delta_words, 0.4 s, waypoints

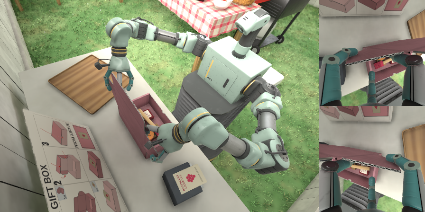R -120 572 489, -1 89 -45, -18 44 88, 75, tips 0 -46 147, 40 23 147, -39 23 147. L 40 572 245, -42 89 17, -74 -44 51, 76, tips 0 45 146, 40 -23 146, -40 -23 146. Base. Camera 1534, 8 81 58, 100 -10 0

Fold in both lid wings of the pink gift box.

R right 13 up 7 near 2 cw 16 tipright 8 close 1t500500500i499501500m500500500 L right 3 up 6 away 13 tipaway 7 ccw 16 tipright 3 open 1t500501500i499500500m500500500 B500500500
